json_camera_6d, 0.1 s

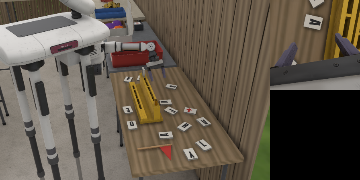R 163 -85 2032, 24 97 8, -87 25 -42, 94. Base. Camera 1120, -2 -86 -51
{"arm": {"position": [0.163, -0.085, 2.032], "rotation": [0.428, -0.029, -0.903, -0.871, 0.253, -0.421], "gripper": 0.094}, "base": [0.000, 0.000, 0.000]}

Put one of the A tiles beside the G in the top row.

{"arm": {"position": [0.190, -0.048, 2.026], "rotation": [0.221, -0.040, -0.974, -0.966, 0.127, -0.224], "gripper": 0.094}, "base": [0.000, 0.000, 0.000]}
